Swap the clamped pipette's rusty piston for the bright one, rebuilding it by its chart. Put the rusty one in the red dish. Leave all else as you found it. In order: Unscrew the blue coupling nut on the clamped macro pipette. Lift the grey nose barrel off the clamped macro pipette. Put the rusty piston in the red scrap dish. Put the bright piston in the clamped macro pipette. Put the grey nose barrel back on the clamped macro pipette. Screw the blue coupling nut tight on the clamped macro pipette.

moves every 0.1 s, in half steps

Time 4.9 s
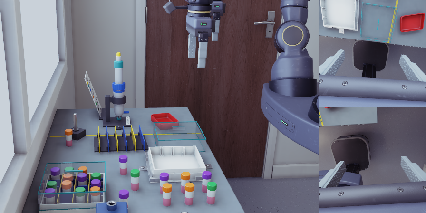C520 R545568624500600500484500599110e618483634 L527572540500600500484500599110e591488503

R502498499 L502498499
B502496499
B508486498
B515473497
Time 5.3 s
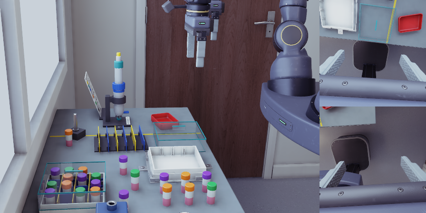C520 R543567626500600500484500599110e617483636 L525571543500600500484500599110e589489505

B522461495
B526453494
L501500502 B528449493
B528448493
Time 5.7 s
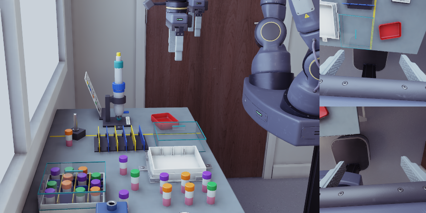C520 R530568647500600500486500599110e605483653 L510572564500600500486500599110e575489522

B526454494
B520464496
B514475497
B506489498
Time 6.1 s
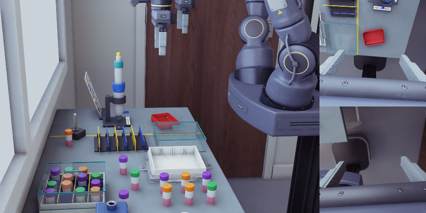C520 R521568661500600500487500599110e595483668 L500572578500600500487500599110e564488537

hold
R505498494
hold
hold
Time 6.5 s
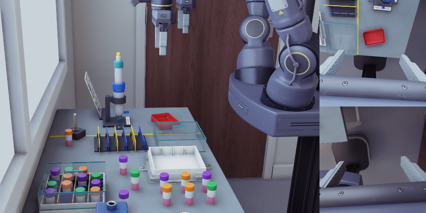C520 R521568660500600500487500599110e595483668 L500572578500600500487500599110e563488538

hold
hold
hold
R499502490499492502460 L508496485500500500460
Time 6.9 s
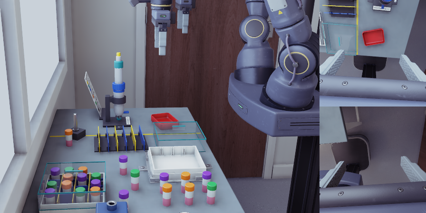C520 R521568660500600500487500599110e595483668 L500572578500600500487500599110e563488538

R492504480499482502460 L513492469500500500460
R484510461495466506460 L522484443500500500460
R477514446494454508500 L531480424500500500460
R474516435493444511462 L536476407500500500460
